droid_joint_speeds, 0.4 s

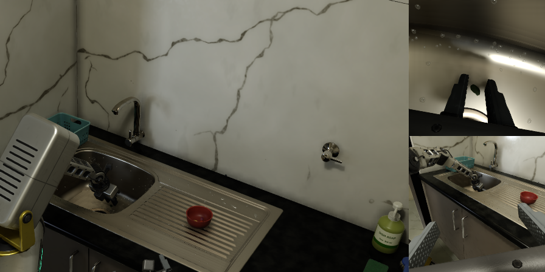R joints 42 29 -8 121 -68 83 -40, 348 -67 1080, -8 97 -22, 96 14 26, 110. L joints 15 86 -55 58 -83 27 23, 322 745 689, 33 35 -88, 75 -66 1, 25. Torso joints 314. Camera 223 -1062 2021, 21 85 -48, 98 -19 10

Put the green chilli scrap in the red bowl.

[0.00, 0.00, 0.00, 0.00, 0.00, 0.00, 0.00, 0.00, 0.22, -0.12, 0.06, -0.08, -0.52, 0.45, 0.91, 0.78, 0.000]
